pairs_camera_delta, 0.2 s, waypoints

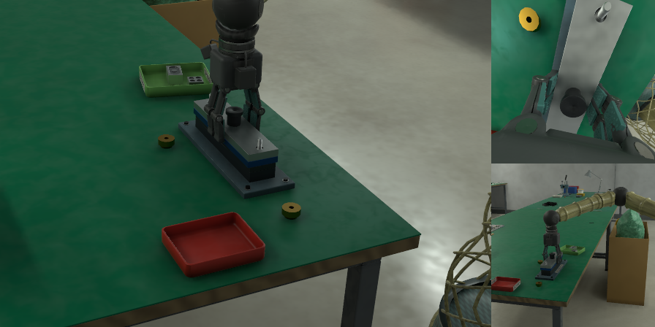R -22 -68 1502, -4 88 47, 90 -18 40, 58. Base. Camera 716, 4 -88 -47

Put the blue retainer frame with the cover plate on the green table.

position x=+0 y=+0 z=+0 rotation rx=+0.0 ry=+0.0 rz=+0.1 grip=-10 | base forward=+0 left=+0 turn_left=+0.0
